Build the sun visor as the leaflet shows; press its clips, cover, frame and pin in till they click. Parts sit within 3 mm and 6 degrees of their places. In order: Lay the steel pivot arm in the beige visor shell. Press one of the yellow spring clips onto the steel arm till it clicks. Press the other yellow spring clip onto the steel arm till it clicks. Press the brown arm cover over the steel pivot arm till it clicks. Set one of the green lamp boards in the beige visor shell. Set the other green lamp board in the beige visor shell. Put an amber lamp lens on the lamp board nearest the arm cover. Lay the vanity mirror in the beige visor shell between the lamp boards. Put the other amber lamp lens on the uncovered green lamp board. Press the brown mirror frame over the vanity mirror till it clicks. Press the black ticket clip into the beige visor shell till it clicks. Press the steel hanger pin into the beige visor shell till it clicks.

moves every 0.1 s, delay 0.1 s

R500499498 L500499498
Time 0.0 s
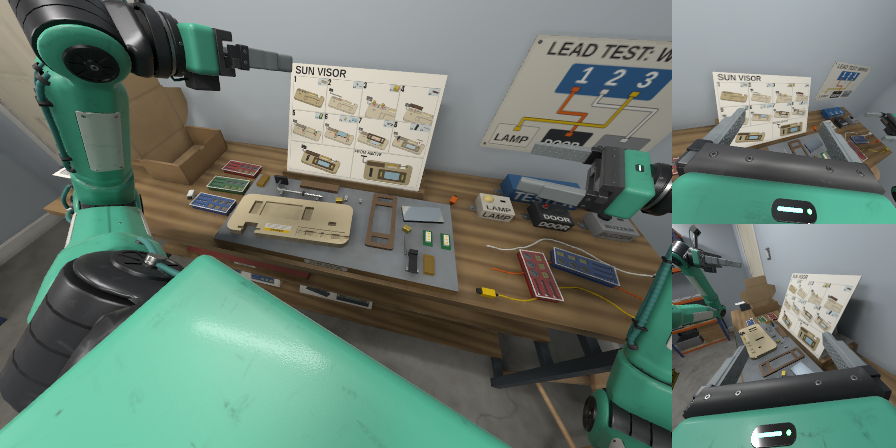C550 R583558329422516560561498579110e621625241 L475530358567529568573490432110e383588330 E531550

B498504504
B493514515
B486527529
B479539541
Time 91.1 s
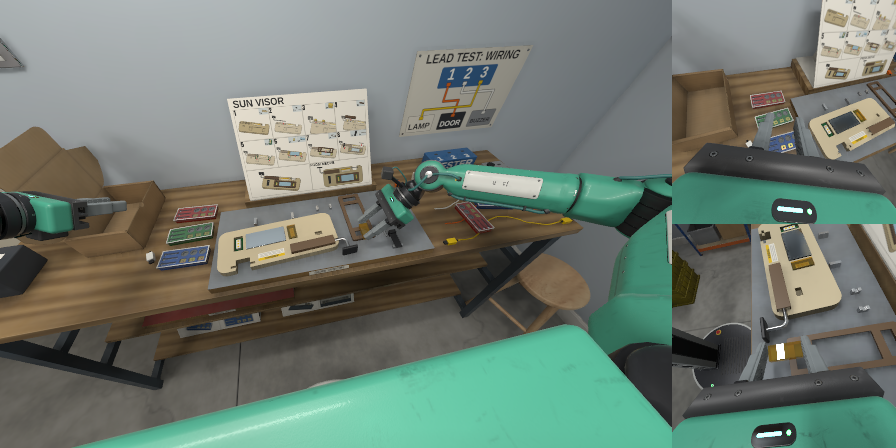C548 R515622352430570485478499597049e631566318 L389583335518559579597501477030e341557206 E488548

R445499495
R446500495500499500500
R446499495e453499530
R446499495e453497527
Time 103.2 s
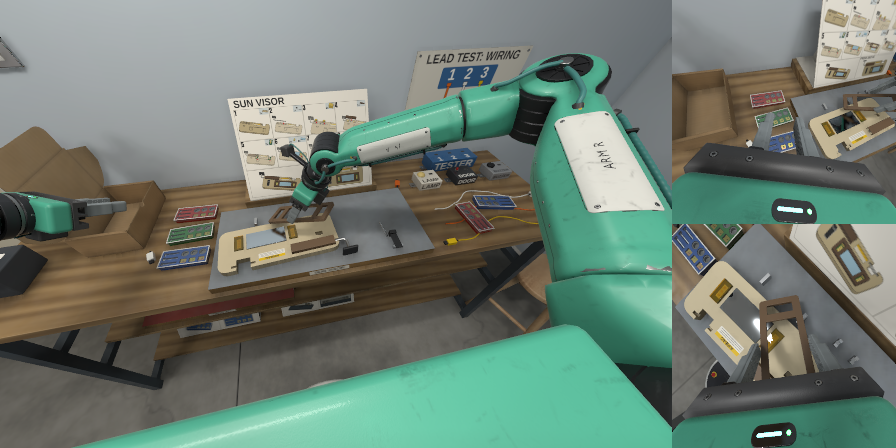C548 R472615362454588509529505596071e584536340 L389583334518559579597500477030e342557206 E488548

R478505489501484510500e498528506
R479507489501484511500
R479506489501484511500
R480506489501485511500
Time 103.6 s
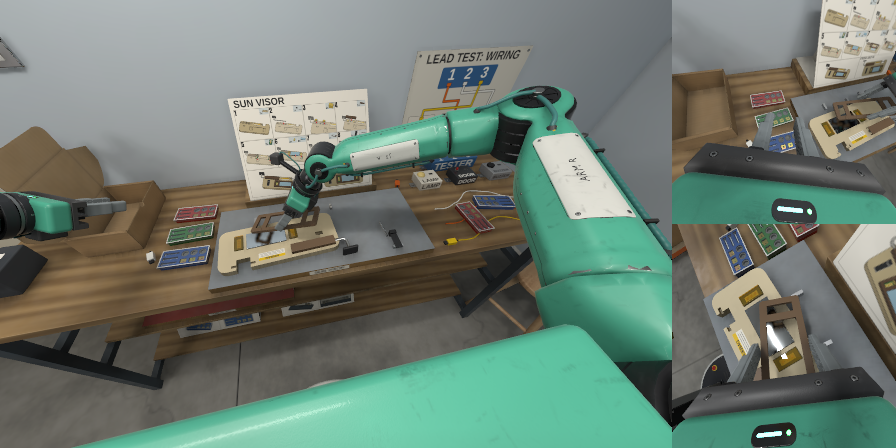C548 R462618357441581497504506600071e583549342 L389583334518559579597500477030e342557206 E488548

R480506488502485512500
R480506488502485512500
R481506488501485511500
R484505490501488509500
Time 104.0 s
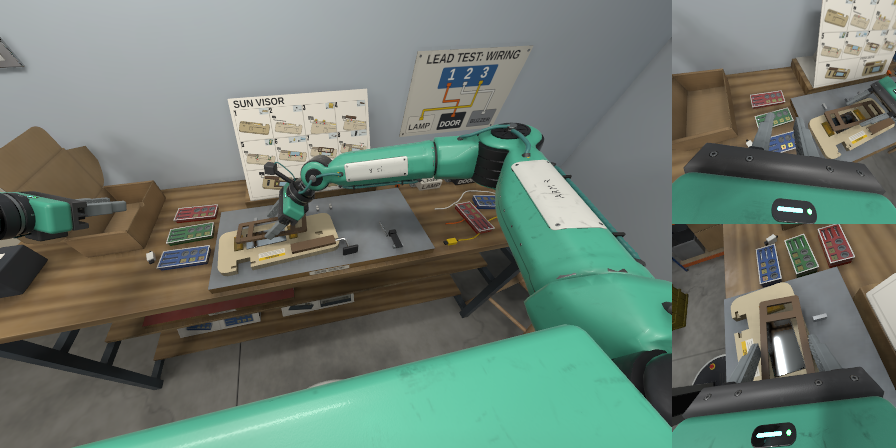C548 R453621353431570484481503598071e581564343 L389583334519559579597500477030e342557206 E488548

R489503493501491507500
R495503496501495504500
R500504498
R501503498
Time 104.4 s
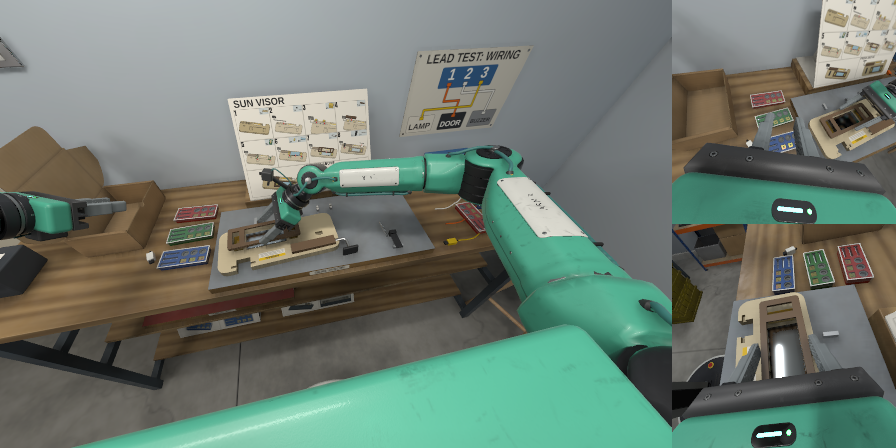C548 R450623351428566479472500596071e579571343 L389583334519559579597500477030e342557206 E488548

R501502499
R501501499
hold
hold
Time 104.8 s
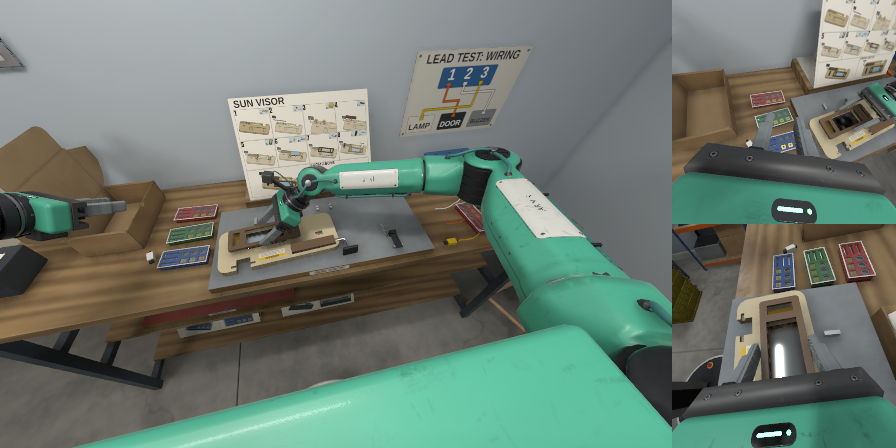C548 R450624351428566479473500596071e579572343 L389583334519559579597500477030e342557206 E488548

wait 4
R502501499500500501500
R502502499500499502500
R502503499
R502503500500500501500
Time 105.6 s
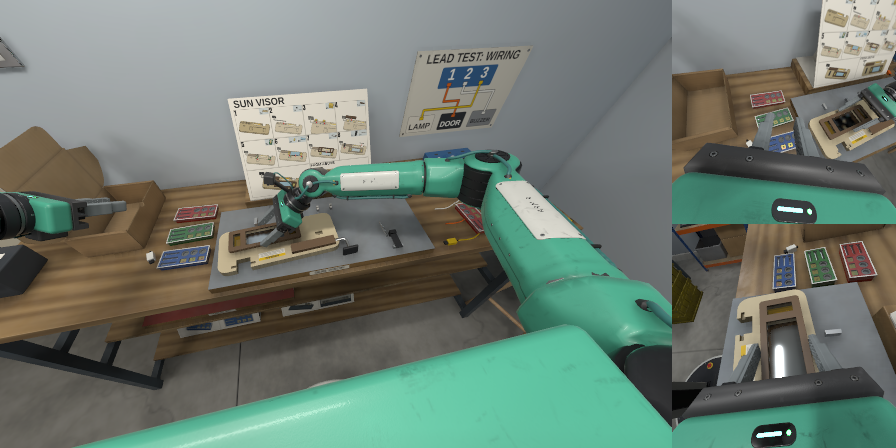C548 R450625351427565479472500596071e580573342 L389583334519559579597500477030e342557206 E488548

R501503499
R501504499
R501505499
R501506499
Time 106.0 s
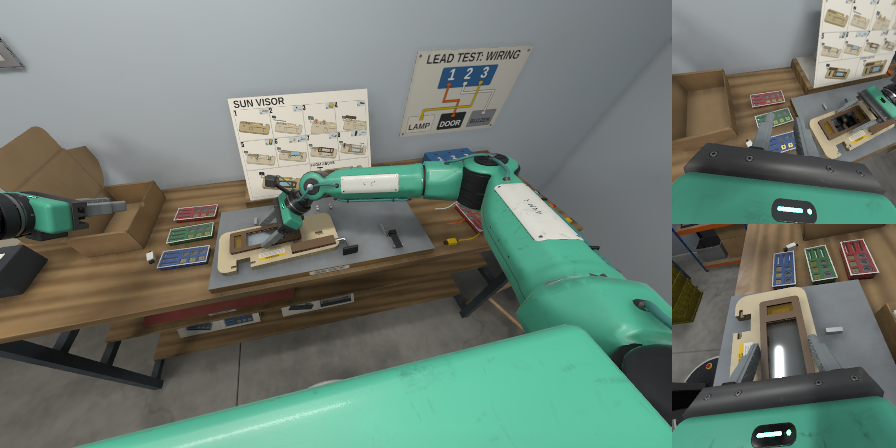C548 R450627351427565479472500596071e580575342 L389583334519559579597500477030e342557206 E488548

R501510499
R501513499
hold
R501513499
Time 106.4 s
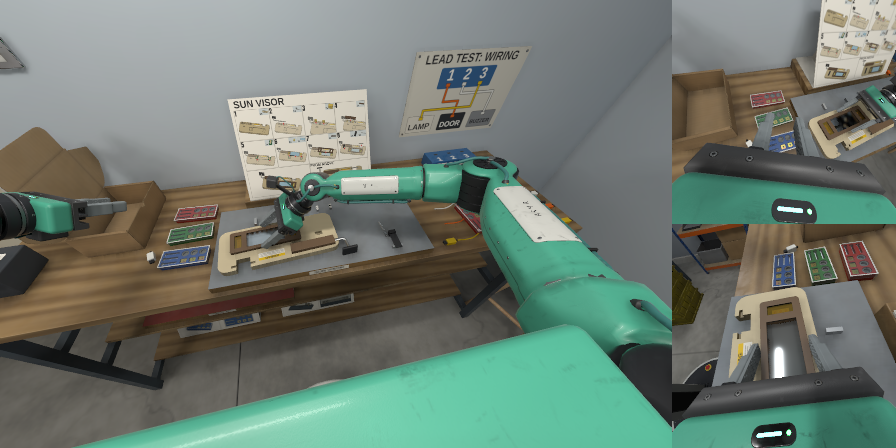C548 R450627352426563479472499596071e580577343 L389583335518559579597500477030e341558207 E488548

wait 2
R501506499
R501501499500500498511
R501499499500500498500
hold
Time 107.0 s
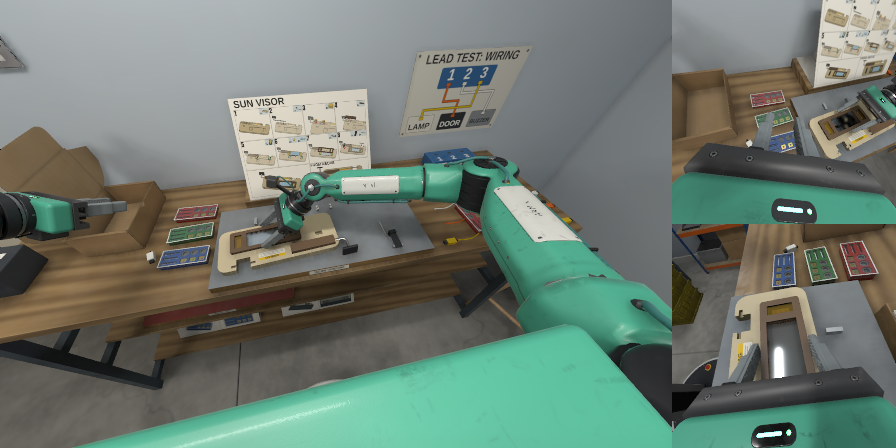C548 R450627351426564479472500596082e580576342 L389583335519559579597500477030e342557206 E488548

hold
hold
R501494499
R503491500
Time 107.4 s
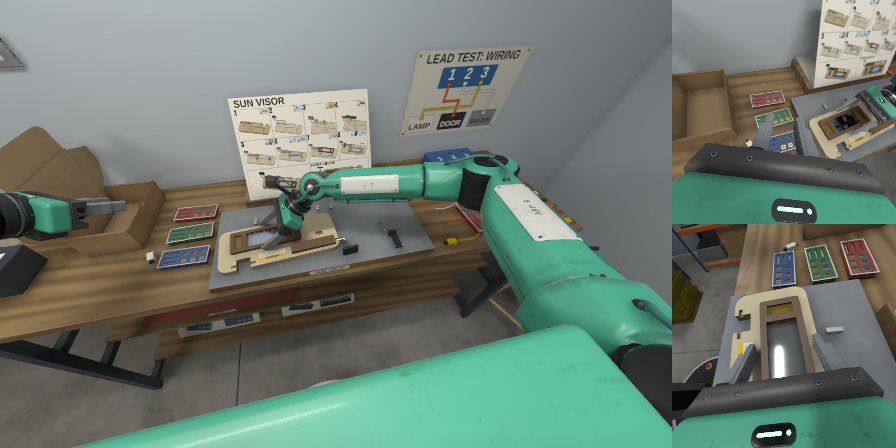C548 R450627351427565479472500596082e580575342 L389583334519559579597500477030e342557206 E488548

R512490501501500499500
R525492501501501497500
R541495502501501496500e529487495
R553497503501501495500e539486491
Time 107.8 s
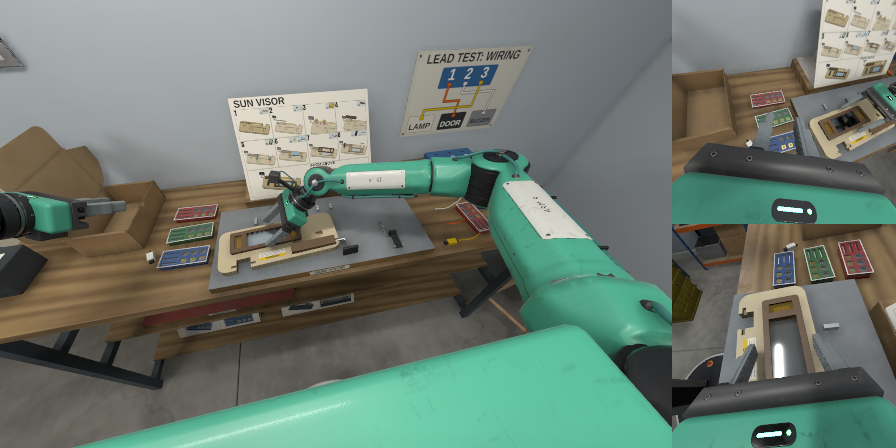C548 R457623351428567480473500596082e588570341 L389583334519559579597500477030e342557206 E488548

R558498503501501494500e542486488
R558498503501501494460
R557499503501501494460
R558499504501501493460
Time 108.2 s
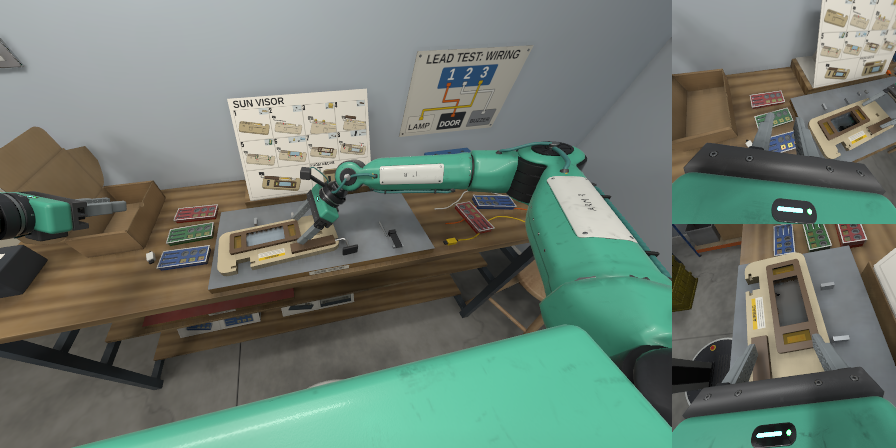C548 R481623353434573483475500597061e607565334 L389583334519559579597500477030e342557206 E488548

R558499504501501493476
R558499503501501494500e538489477
R559498503501501494500
R558498504501501493500
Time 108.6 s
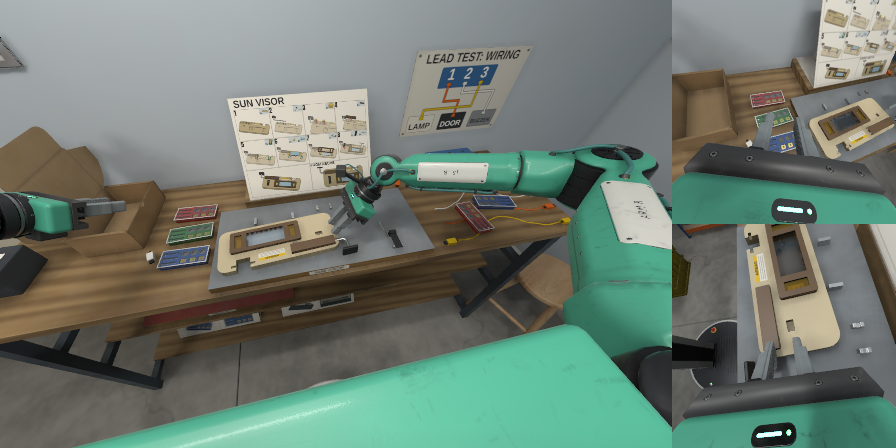C548 R506622355440579486477500597026e624560324 L389583334519559579597500477030e342557206 E488548

R558498504501501493500
R557499503501501494500
R557498503502501494500
R555498504502501494500e524495473
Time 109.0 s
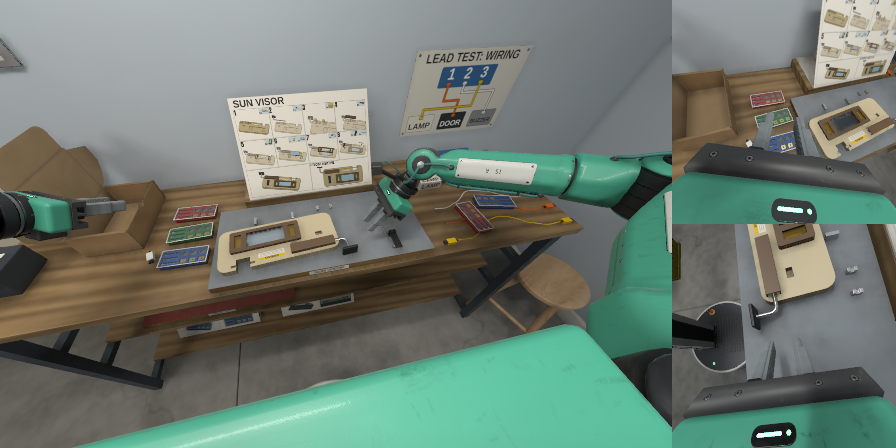C548 R530622357448584488479501598026e638559312 L389583334519559579597500477030e341557206 E488548

R546498503501501495500e517494478
R534499502500501496500
R518502500
R506504500
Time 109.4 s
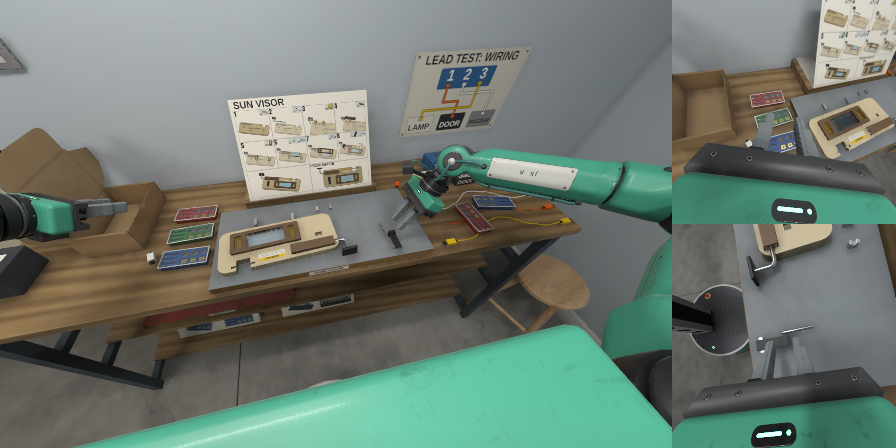C548 R548622359453588490481500598026e644558304 L389583334518559579597500477030e341558206 E488548

R501504500500500499500
R500503499
hold
R500501499
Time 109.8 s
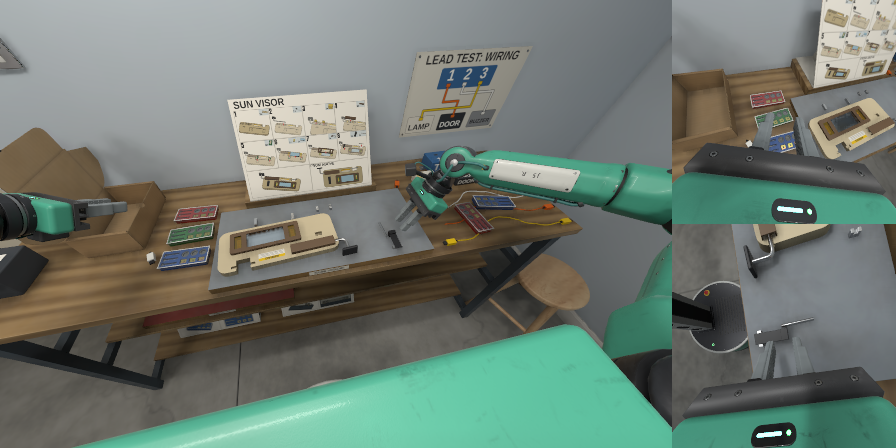C548 R548624359454588490481501598026e644559304 L389583334518559579597500477030e341558206 E488548

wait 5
R500499499
hold
hold
R491503498
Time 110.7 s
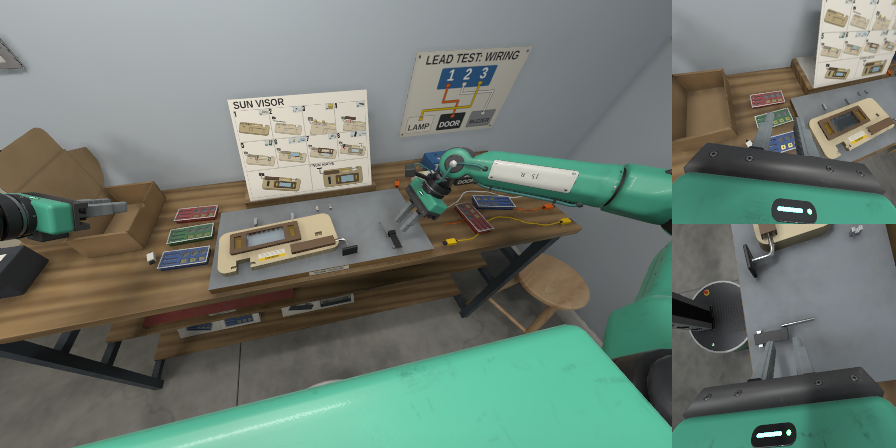C548 R548624359454588490481501598026e643559304 L389583334518559579597500477030e341558206 E488548

R484507497
R485511497501499500500
R491512498
R497509498
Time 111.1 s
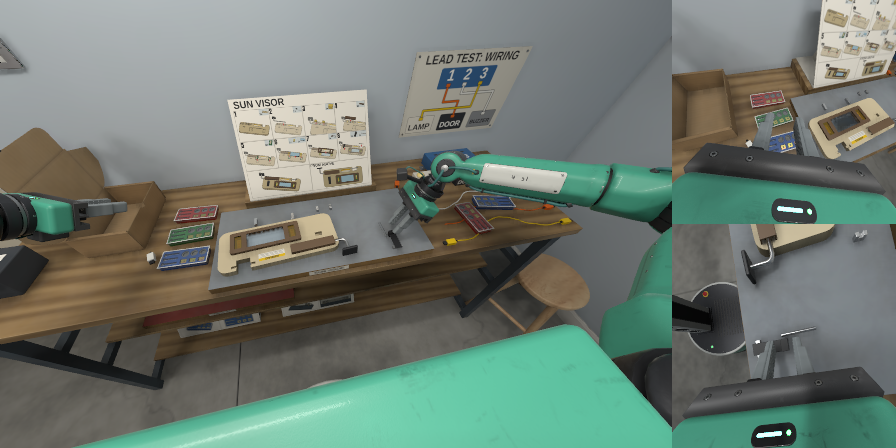C548 R543628358454588490480500598026e641560308 L389583334518559579597500477030e342557206 E488548

R500504499 L501499499
R500501499
R500500499
hold
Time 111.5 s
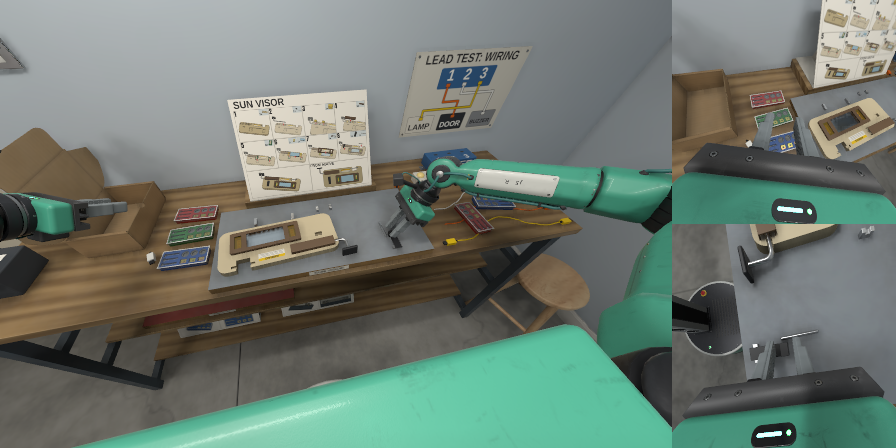C548 R542630358454588491480500598026e640561308 L389583334518559579597500477030e341557206 E488548

hold
R501499499500500500474
hold
hold
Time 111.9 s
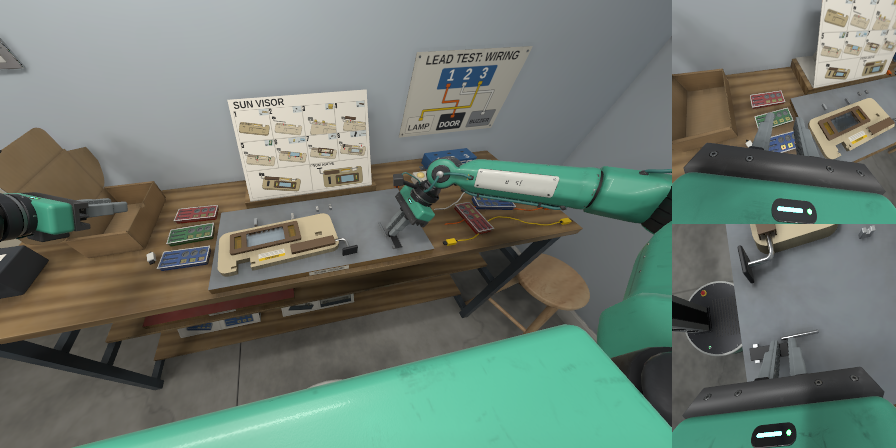C548 R542630358454588491480500598011e640561308 L389583335518559579597500477030e341557206 E488548

hold
R500497499
R500493499
R500488499500501500500
R500486499
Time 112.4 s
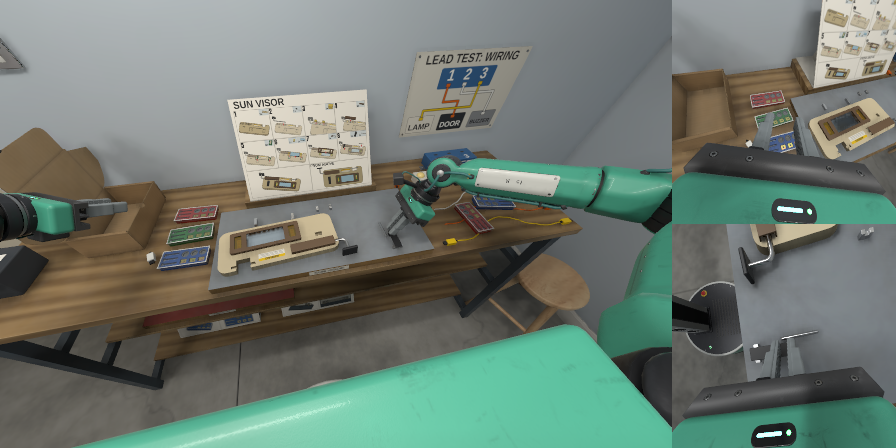C548 R542628358454588491480500598011e641560308 L389584334518559579597500477030e341557206 E488548

R497486500500504500500
R493488500500510500500
R491490500500514500500
R489493501501517500500e499494501
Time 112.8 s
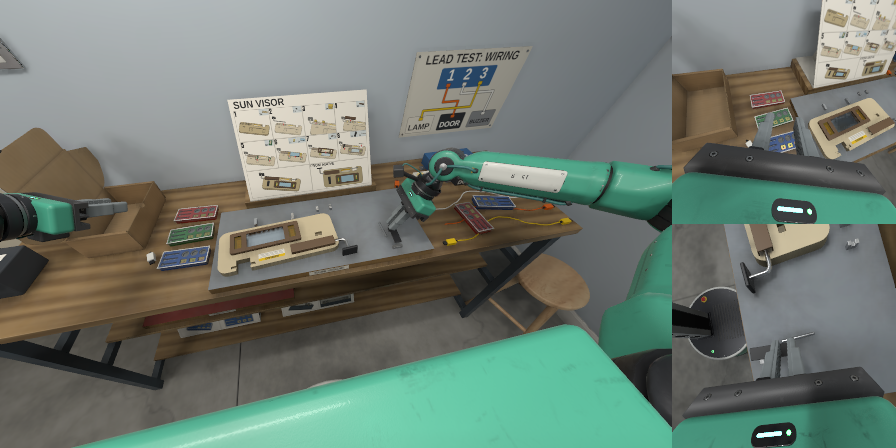C548 R540623358453588495490500600011e641558308 L389583334518559579597500477030e341557206 E488548

R488496501501519500500e497493503
R488498501500519500500
R488498501500519500500
R488498500500519500500
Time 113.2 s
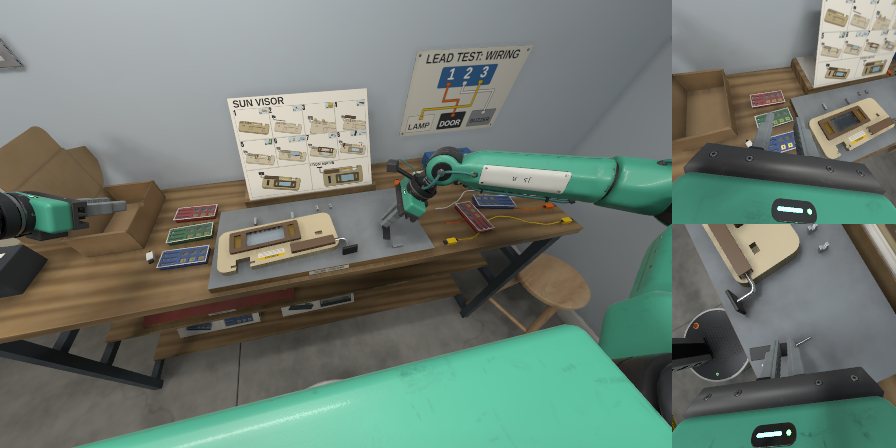C548 R536621359453588507514500599011e640555308 L389583335518559579597500477030e341557206 E488548

R488500500501519500500
R489500501501519500500
R489499501500519500500
R489499500500520500500
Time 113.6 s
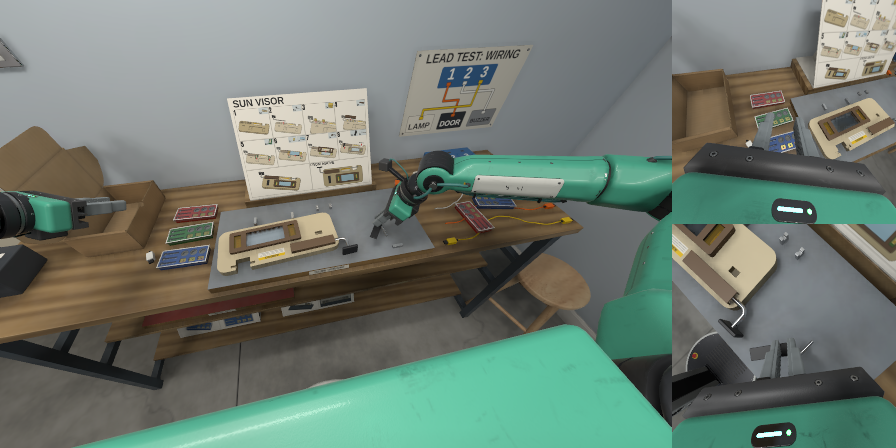C548 R530621359458588521544500590011e637555313 L389583335518559579597500477030e341557206 E488548

R489499500501520500500
R489499500501519500500e484498515
R490499500500519500500e485497515
R490499500500519500500e483498516
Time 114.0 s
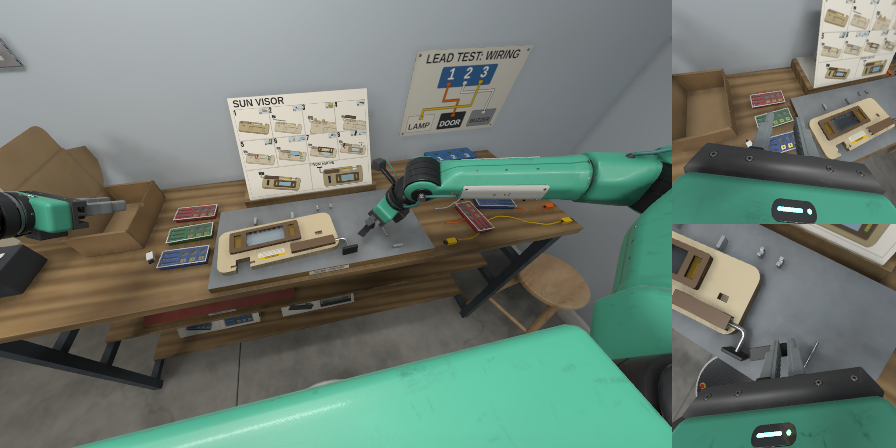C548 R525621360465588532568500573011e631554318 L389583335518559579597500477030e341557206 E488548

R489500500500519500500
R489500500500520500500
R490499500500520500500
R490498500501519500500
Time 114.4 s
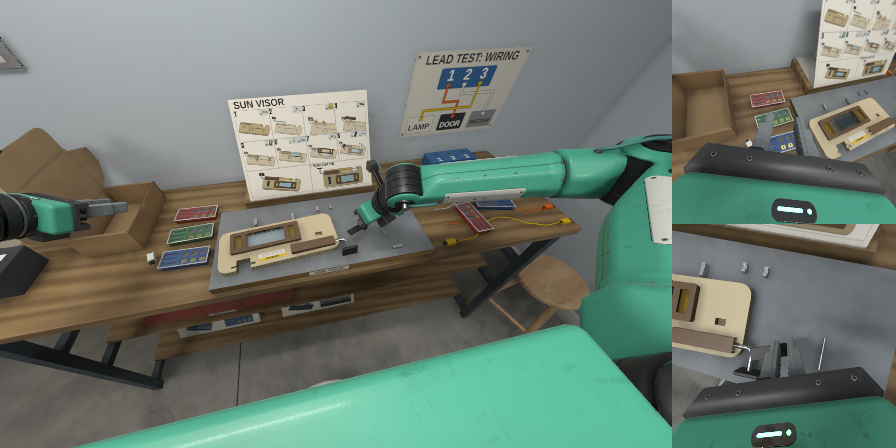C548 R520622360476588540586500551011e623556325 L389584334518559579597500477030e341558206 E488548

R490499499501519500500
R490499499500519500500e472500517
R491499499500519500500e472498516
R491499499500519500500
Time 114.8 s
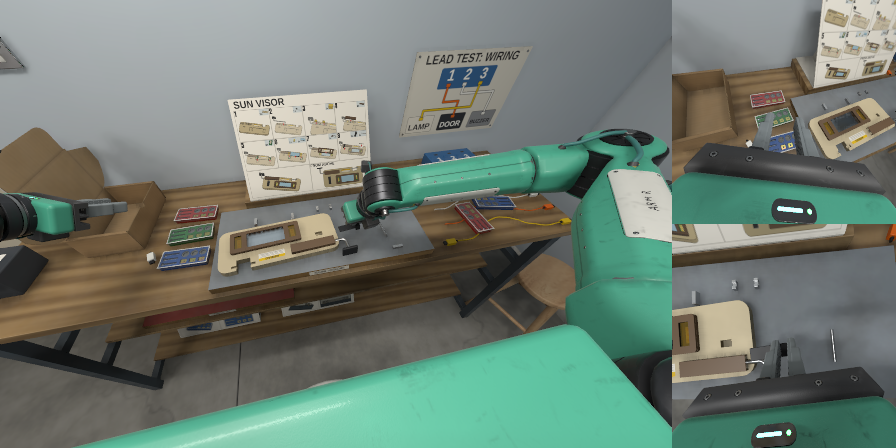C548 R516621360488588546597500525011e612555332 L389583334518559579597500477030e342558206 E488548

R490499499500519500500
R490499499500519499500
R491499499501519499500
R491499499501519500500
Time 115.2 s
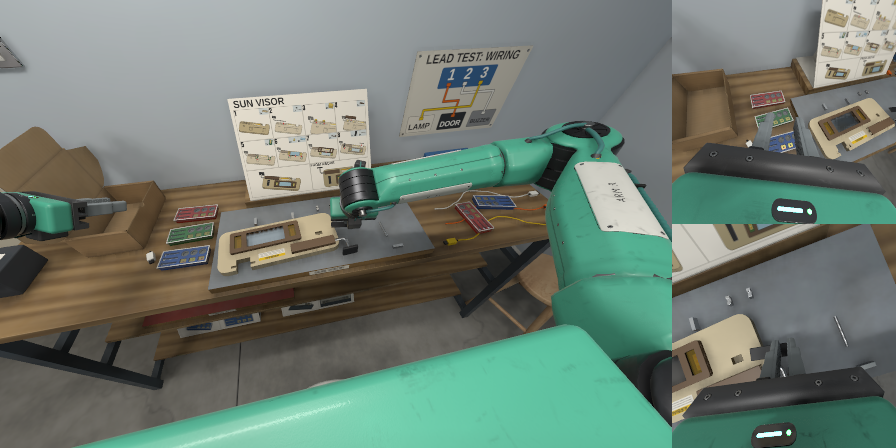C548 R511621360502588547600500496011e600556338 L389583334518559579597500477030e342557206 E488548

R491499498500519500500e471501510
R491500498500519500500
R490500498500519500500
R491500498500519500500
